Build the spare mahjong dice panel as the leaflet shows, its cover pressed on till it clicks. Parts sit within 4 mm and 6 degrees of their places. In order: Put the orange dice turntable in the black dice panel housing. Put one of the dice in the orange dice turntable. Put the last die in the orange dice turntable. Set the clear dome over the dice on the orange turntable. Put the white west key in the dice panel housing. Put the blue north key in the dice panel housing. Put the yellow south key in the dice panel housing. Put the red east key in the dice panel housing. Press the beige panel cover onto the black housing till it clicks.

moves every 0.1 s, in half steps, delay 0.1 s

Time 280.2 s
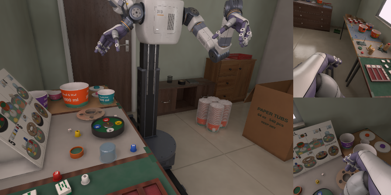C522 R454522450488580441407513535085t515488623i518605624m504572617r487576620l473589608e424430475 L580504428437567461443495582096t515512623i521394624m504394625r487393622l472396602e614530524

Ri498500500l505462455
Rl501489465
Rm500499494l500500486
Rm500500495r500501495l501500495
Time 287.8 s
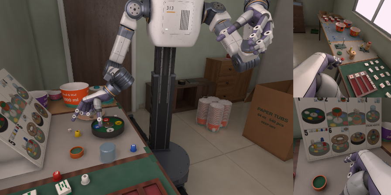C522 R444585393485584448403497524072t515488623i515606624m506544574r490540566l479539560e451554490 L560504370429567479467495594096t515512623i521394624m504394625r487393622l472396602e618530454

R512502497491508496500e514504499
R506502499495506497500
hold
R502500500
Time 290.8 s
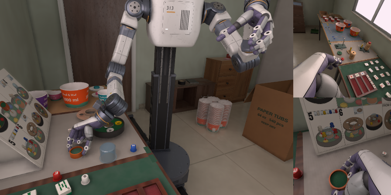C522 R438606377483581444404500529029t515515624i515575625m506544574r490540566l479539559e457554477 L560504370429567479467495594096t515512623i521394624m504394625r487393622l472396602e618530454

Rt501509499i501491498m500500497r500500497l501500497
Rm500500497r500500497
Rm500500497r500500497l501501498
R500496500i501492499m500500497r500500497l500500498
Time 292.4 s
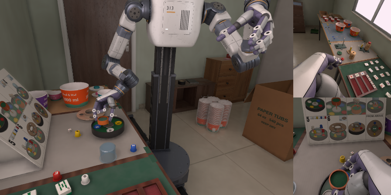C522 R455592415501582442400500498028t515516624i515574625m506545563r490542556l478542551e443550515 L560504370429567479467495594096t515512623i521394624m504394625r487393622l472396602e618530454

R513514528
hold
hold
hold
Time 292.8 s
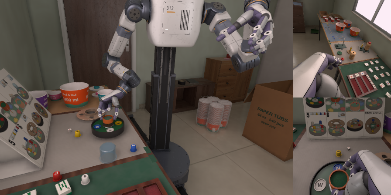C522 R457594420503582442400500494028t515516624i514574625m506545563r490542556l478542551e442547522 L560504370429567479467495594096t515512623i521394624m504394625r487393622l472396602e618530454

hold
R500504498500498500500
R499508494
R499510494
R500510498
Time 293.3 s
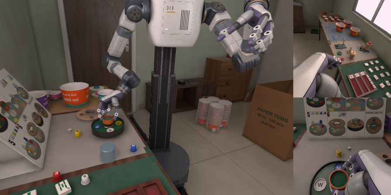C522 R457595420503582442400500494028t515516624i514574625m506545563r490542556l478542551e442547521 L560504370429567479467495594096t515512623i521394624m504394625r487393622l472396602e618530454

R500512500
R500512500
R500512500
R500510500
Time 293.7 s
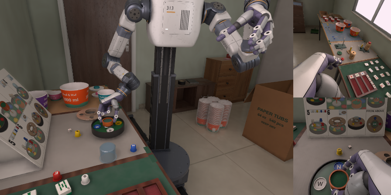C522 R457597419504582442400500494028t515516624i514574625m506545563r490542556l478542551e443548521 L560504370429567479467495594096t515512623i521394624m504394625r487393622l472396602e618530454

hold
R500500500
hold
hold
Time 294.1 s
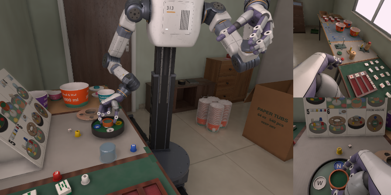C522 R457598419503582442400500494028t515516624i514574625m506545563r490542556l478542551e443548521 L560504370429567479467495594096t515512623i521394624m504394625r487393622l472396602e618530454

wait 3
Rt500509499i502491498r500501499
Rt499507500i501494500
Rt499498502i500505502m500500502r500501501
Rt500486501i500520501m500499506r500499502l500500501
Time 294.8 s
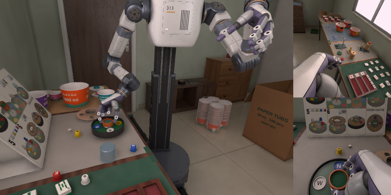C522 R457598419503582442400500494028t515516624i515574625m506545563r490543556l478542551e443548521 L560504370429567479467495594096t515512623i521394624m504394625r487393622l472396602e618530454

Rt500475499i500526499m500500506r500498506l500500503
Rt501479498i500524496m500500506r500498507l501497505
Rt500486498m500500506r500499504l501498504
Rt500493498r500500502
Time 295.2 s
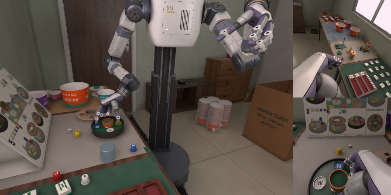C522 R457598419504582442400500494063t515494625i515601625m506544569r490541561l478541554e443548521 L560504370429567479467495594096t515512623i521394624m504394625r487393622l472396602e618530454

Rt500496499r500500502l500500502
hold
R500498502t500506501i500498500r500500503l501499503
R501484512502498500500t500512501i500489500
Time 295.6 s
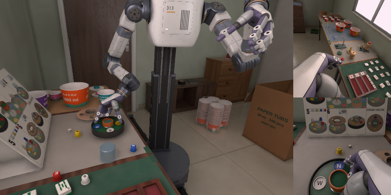C522 R457598419504582442400500494069t515488623i515601625m506544574r490541565l478539558e443548521 L560504370429567479467495594096t515512623i521394624m504394625r487393622l472396602e618530454

R501464531502496500500t500514501
R500460560504490501500t500512497i500494498
R499470589509484502500t500511491i500492488e454442565
R501486605511482501500t501513483i501489482e448428573
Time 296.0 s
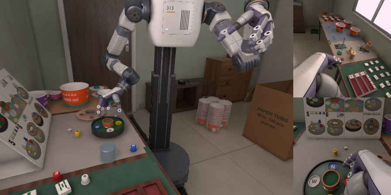C522 R458593425505583444400500490049t515503624i515590625m506544574r490541566l479539560e440544527 L560504370429567479467495594096t515512623i521394624m504394625r487393622l472396602e618530454

R502496609511482501500i502490485e453422569
R503516604511482501500t501511491i502491493e464428561
R505536594509482502500t500510497i501490499e473438548
R504552559509484502500t501511499i501489500
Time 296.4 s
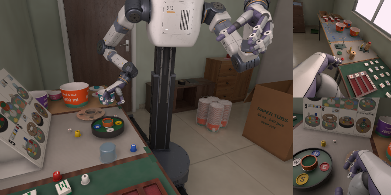C522 R459593450512587453403500476025t517519607i517574608m506544574r490541566l479539560e431529541 L560504370429567479467495594096t515512623i521394624m504394625r487393622l472396602e618530454

R503556520507486502500t500500499i500499499r500500499
R501540498504492501500t500496500i500498500
R501518496t500502500i500499500
Rt500499500i501495499l500501499
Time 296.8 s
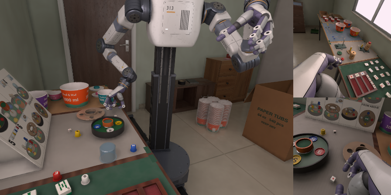C522 R459602455515589457405500468019t517522607i517568608m506544574r490541566l479539560e429526543 L560504370429567479467495594096t515512623i521394624m504394625r487393622l472396602e618530454

Rt500500499i500498500l500501500
Rt501503500
Rt500503499i500499499
Rt500501500i500499500r500500501
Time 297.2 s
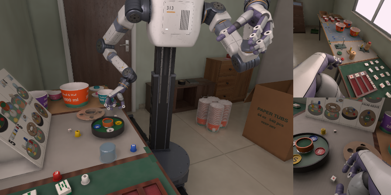C522 R459602455515589457405500468015t517525606i517565608m506544574r490541566l479539559e429526543 L560504370429567479467495594096t515512623i521394624m504394625r487393622l472396602e618530454

R501504496500506500500t500500499i500498500
R502510491500516500500t500502499i500497499m500500499r500500499l500500499
R502516485500524500500t500501501i500501500m500500501r500499500l500499500
R502520483500528500500t500502500i500499499m500499500r500500499e545546489
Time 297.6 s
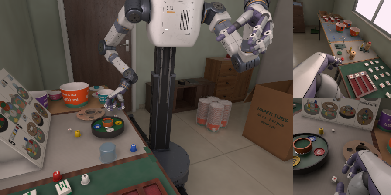C522 R459603454513589456404500473013t517526605i518564607m506544574r490541566l479539559e432529543 L560504370429567479467495594096t515512623i521394624m504394625r487393622l472396602e618530454

R502524483500520500500t501502501i500502501m500500501r500500501l500500501
R501526487t500503501i500497501
R500520494t500504501i500496501
R500512498t500505500i500495500
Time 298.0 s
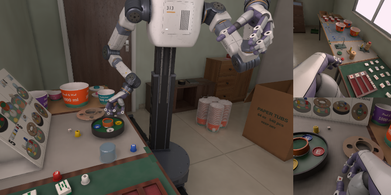C522 R460608451507589455401500486010t518529606i518564608m506544574r490540566l478539560e439536541 L560504370429567479467495594096t515512623i521394624m504394625r487393622l472396602e618530454

Ri501495500
Ri501495500
R500500500t500502500i501495500
Rt500498499i500499499
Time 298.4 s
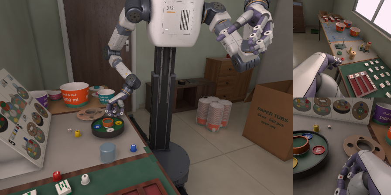C522 R460610450507589455401500486002t517533607i519557609m506544574r490540566l478539560e440537540 L560504370429567479467495594096t515512623i521394624m504394625r487393622l472396602e618530454

Rt500501498i500498498m500500499r500500498l501500499
Rt501504497i501496497m500500497r500500497l501500497
Rt501506497
Ri501494497m500500497r500500497l501500497
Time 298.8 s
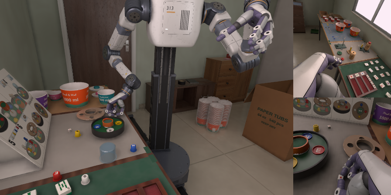C522 R459610450507589455401500486002t518534606i519557608m506544572r490540564l479539558e440537540 L560504370429567479467495594096t515512623i521394624m504394625r487393622l472396602e618530454

Rt500505498m500500497r500500497l501500497
Ri501493497m500500497r500500497
Rm500500497r500500497l500500498
Rm500500497r500500497l500500498
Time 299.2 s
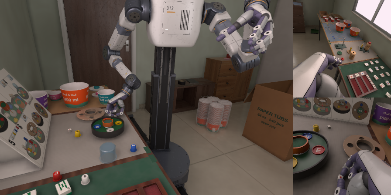C522 R459610450507589455401500486001t518534606i519557608m507544569r490540561l479539555e440537540 L560504370429567479467495594096t515512623i521394624m504394625r487393622l472396602e618530454

R500498500
R500478498m500500497r500501498l500501498
R499454494500496500500
R498432476500490500500e470484489
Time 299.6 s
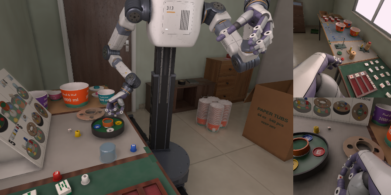C522 R459608450507589455401500486001t518534606i519557608m507544566r490540558l479540553e439537540 L560504370429567479467495594096t515512623i521394624m504394625r487393622l472396602e618530454

R499424453500486502500m500501498r500501499l500501499e462490470
R498436424500484500500e468508446
R497462406500484500500e477522432
R495484396500484500500r499501499l500501499e484528421
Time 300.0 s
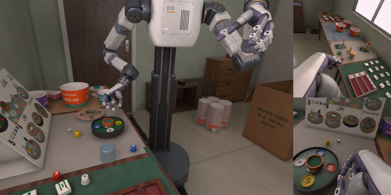C522 R459593439511589456403500476002t518534606i519557608m507545563r490541557l478541551e433535535 L560504370429567479467495594096t515512623i521394624m504394625r487393622l472396602e618530454

R496498394500484500500e490526418
R497510412500488500500e495520429
R498518433498490500500
R499516463
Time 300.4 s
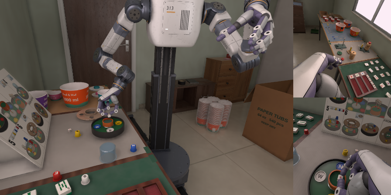C522 R458594419515589457406500467002t518534606i519557608m507545563r490542556l478542551e430540519 L560504370429567479467495594096t515512623i521394624m504394625r487393622l472396602e618530454

R499506488500498500500
hold
hold
R499504502500498500500
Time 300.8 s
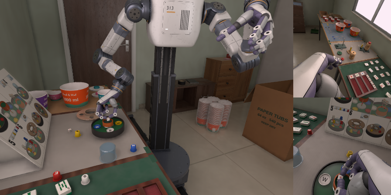C522 R458595416516589458406500465002t518534606i519557608m507545563r490542556l478542551e431542516 L560504370429567479467495594096t515512623i521394624m504394625r487393622l472396602e618530454

R499510504
R499516504500498500500
R500518502t500504498i500495497r500501500
R500512500t500501499i500498499
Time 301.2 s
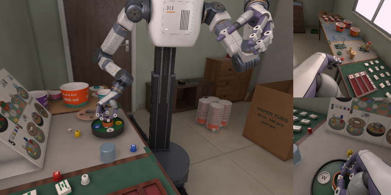C522 R458597417516589458407500464002t518534606i519557608m507545563r490542556l478542551e431541516 L560504370429567479467495594096t515512623i521394624m504394625r487393622l472396602e618530454

R500506500t500499500i500501500r500499500
R500502500t500496500i500503500r500499500
Rt500495501i500504500
Rt500497500
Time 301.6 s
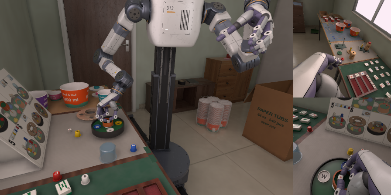C522 R458598417516589458407500464005t518531606i519559608m507545563r490542556l478542551e431542517 L560504370429567479467495594096t515512623i521394624m504394625r487393622l472396602e618530454

Rt500501500i500503500m500499505r500498502l500499501
Rm500498507r500499506l501498505
Rm500498507r500499506l500498504
R498498500t500498500i499503499m500500506l501499506
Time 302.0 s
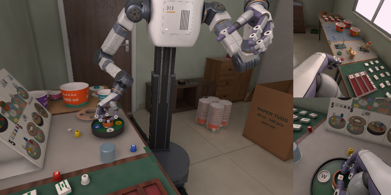C522 R458599417516589458407500464006t518531606i519562608m507543569r490540560l478540554e431542516 L560504370429567479467495594096t515512623i521394624m504394625r487393622l472396602e618530454

R489482499502496501500r500500502
R475466498505492505500m500501503r500500502l501499504
R451464496510484508500r500500502l500500502e438450483
R433474494515476511500r500500502e422430476
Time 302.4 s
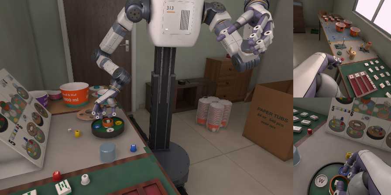C522 R455594417516591461408499460010t518529606i518565607m507544574r490540564l479539559e428539516 L560504370429567479467495594096t515512623i521394624m504394625r487393622l472396602e618530454

R421482491518472514500r500500502e421420472
R419490491518472516500e429418472
R419496491518474514500e439416470
R419500491518474514500e447418468
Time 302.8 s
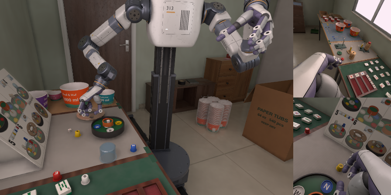C522 R438591416513596475418496443010t518529606i518565607m507544574r490540566l478539559e413524511 L560504370429567479467495594096t515512623i521394624m504394625r487393622l472396602e618530454

R421506491518472514500e454420466
R423514490518472514500e464430462
R429526489518474514500
R438540491516474515500
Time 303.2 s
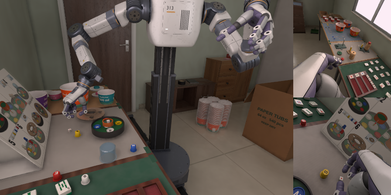C522 R422593415507599490431497428010t518529606i518565607m507544574r490540566l478539559e403508504 L560504370429567479467495594096t515512623i521394624m504394625r487393622l472396602e618530454

R459544492513478511500
R478540495511482510500
R493524496
R500510498
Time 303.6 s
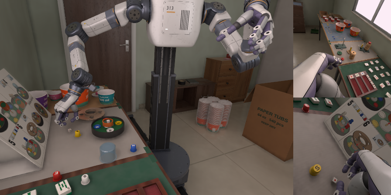C522 R414602413500600500443500418010t518529606i518565607m507544574r490540566l478539559e402507499 L560504370429567479467495594096t515512623i521394624m504394625r487393622l472396602e618530454

R500502500500500500500
hold
R500502500
R498516500500504500500
R498530499
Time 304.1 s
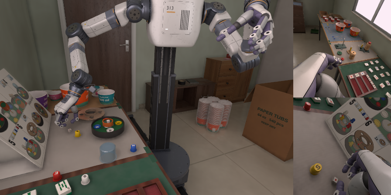C522 R414602413500600500443500418010t518529606i518565607m507544574r490540566l478539559e403508498 L560504370429567479467495594096t515512623i521394624m504394625r487393622l472396602e618530454

R498532499500504500500
R498524499t499505500i500495500
R500516500
R500510502t500504500
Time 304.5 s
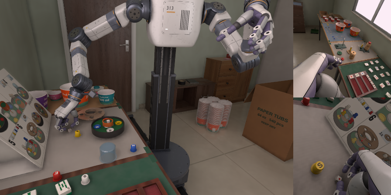C522 R413608413500600500441500419009t518530606i518564608m507544574r490540566l478539559e405514499 L560504370429567479467495594096t515512623i521394624m504394625r487393622l472396602e618530454

R500504500t500502500i500495500
hold
Rt500502500i500495500
Rt500498500i500499500
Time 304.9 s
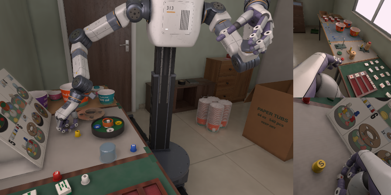C522 R414609413500600500441500419002t517534607i518558608m507544574r490540566l478539559e406515499 L560504370429567479467495594096t515512623i521394624m504394625r487393622l472396602e618530454

Rt501501498i501498498m500500499r500500499
Rt501502498i501497498m500500497r500500497l501500498
Rt501504498i501496498
Rm500500497r500500497l501500497
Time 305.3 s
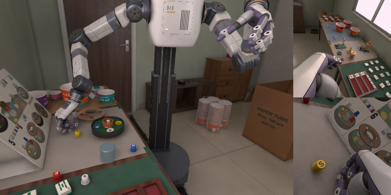C522 R414609413500600500441500419002t518534606i519557607m507544573r490540565l478539559e406515499 L560504370429567479467495594096t515512623i521394624m504394625r487393622l472396602e618530454

Rt500505498i500495498m500500497r500500497
Ri501494498m500500497l500500498
Rt500506497i501493497m500500497r500500497l500500498
hold
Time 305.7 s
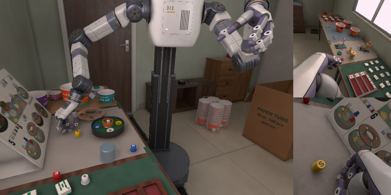C522 R414609413500600500441500419001t518534606i519557608m507544569r490540561l479540556e406515499 L560504370429567479467495594096t515512623i521394624m504394625r487393622l472396602e618530454

R500498500m500500497r500501497l500501498
R502476501500504500500
R509452502500510500500m500500497r500501498l500501498e484466494
R528432505500520500500
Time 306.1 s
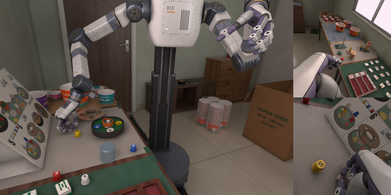C522 R414607413500600500440500420001t517534606i518557608m507544565r490541558l479540553e405514499 L560504370429567479467495594096t515512623i521394624m504394625r487393622l472396602e618530454

R549428508500528500500
R573442513502532500500m500501499r500501499l500501499
R588462515502532500500
R597484517500532500500e546582493
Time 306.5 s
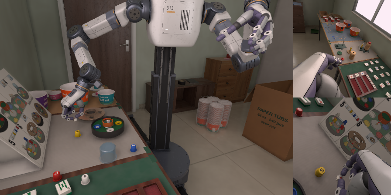C522 R423594415500600500427500432001t517534606i518557608m507544563r490541557l478541552e404512499 L560504370429567479467495594096t515512623i521394624m504394625r487393622l472396602e618530454

R601496518500534500500r499501499l500500499e561594487
R601502518500534500500e572596482
R599506517502532500500
R580514515502526500500
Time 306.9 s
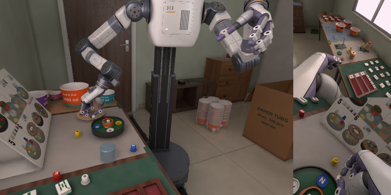C522 R443592418500600499413500451002t517534606i518557608m507545563r490542556l478542551e416530497 L560504370429567479467495594096t515512623i521394624m504394625r487393622l472396602e618530454

R556518511500520500500
R528514505
hold
R498502500502500500500
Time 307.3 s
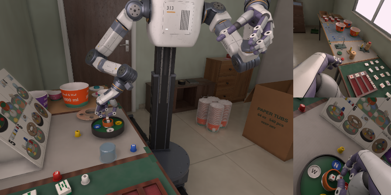C522 R456594420500600499407500464002t517534606i518557608m507545563r490542556l478542551e428541494 L561504370429567479467495594096t515512623i521394624m504394625r487393622l472396602e618530454

hold
R500500500
hold
R500506502
R501512504
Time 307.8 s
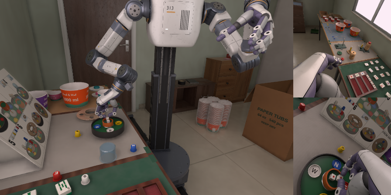C522 R456595420500600500407500465002t517534606i518557608m507545563r490542556l478542551e428541494 L560504370429567479467495594096t515512623i521394624m504394625r487393622l472396602e618530454

R501514504
R500512502t500505498i501495497
R500508500t500502499i500498499
Rt500499500i500501500
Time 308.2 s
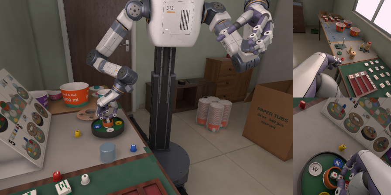C522 R456597421500600500407500464002t517534606i518557608m507545563r490542556l478542551e428542495 L560504370429567479467495594096t515512623i521394624m504394625r487393622l472396602e618530454

R500502500t500496500i499503500
Rt500495500i499504500
Rt500499500i499505500m500499504r500500503l501499503
Rm500498507r500499504
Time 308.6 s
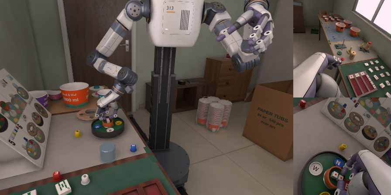C522 R456598421500600500407500464006t517530606i518559608m507545563r490542556l478542551e428542495 L560504370429567479467495594096t515512623i521394624m504394625r487393622l472396602e618530454

Rm500498507r500498507l501498506
Rm500500506l500499504
R500496498m499501504r500500504l500500503
R500478494496500499500m499501503r500500502l500500502
